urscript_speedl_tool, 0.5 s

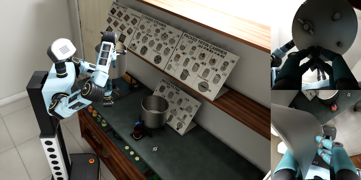R -116 706 1129, -2 95 30, 7 30 -95, 0, tips 19 -7 129, 19 7 131, -19 8 130, -19 -5 130. L -159 847 1183, 0 -100 1, -41 1 91, 0, tips 18 6 130, 19 -8 131, -19 -8 130, -19 7 130. Base. Camera 1317, 3 62 78, 100 -5 0

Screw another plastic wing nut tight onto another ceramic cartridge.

speedl(in_tool([0.000, 0.000, 0.000, 0.00, 0.00, 0.00]), a=5) # right
rq_move(255) # right
set_thumb([0.000, 0.000, 0.000]) # right
set_index([0.000, 0.000, 0.000]) # right
set_middle([0.000, 0.000, 0.000]) # right
set_ring([0.000, 0.000, 0.000]) # right
speedl(in_tool([0.001, 0.000, 0.025, 0.00, 0.00, 0.38]), a=5) # left
rq_move(255) # left
set_thumb([0.000, 0.000, 0.000]) # left
set_index([0.000, 0.000, 0.000]) # left
set_middle([0.000, 0.000, 0.000]) # left
set_ring([0.000, 0.000, 0.000]) # left
set_base([0.000, 0.000, 0.000])
